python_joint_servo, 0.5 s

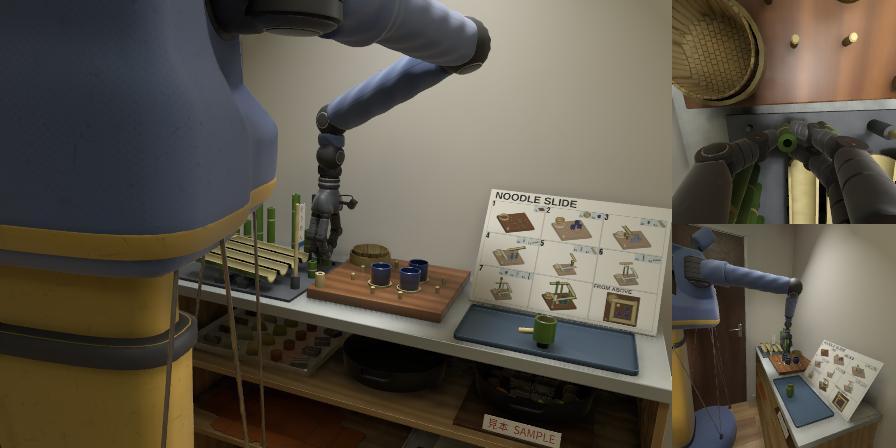R joints 87 26 -115 89 -64 -1 -10, 776 -119 868, -3 1 -100, -96 28 4, 10, tips 0 -17 175, 15 16 178, -15 15 177. Torso joints 860. Base. Camera -751 -500 1341, 94 22 -24, 23 -97 3
arm.servo_j([1.510, 0.452, -1.999, 1.559, -1.120, -0.019, -0.178])
arm.gripper.move(0.010)
arm.move_thumb(0.000, -0.017, 0.175)
arm.move_index(0.015, 0.016, 0.178)
arm.move_middle(-0.015, 0.015, 0.177)
torso.move(0.860)
base.move(0.000, 0.000, 0.000)

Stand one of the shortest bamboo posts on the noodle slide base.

arm.servo_j([1.528, 0.452, -2.007, 1.569, -1.122, -0.005, -0.167])
arm.gripper.move(0.000)
arm.move_thumb(0.000, -0.006, 0.171)
arm.move_index(0.015, 0.005, 0.173)
arm.move_middle(-0.015, 0.008, 0.174)
torso.move(0.861)
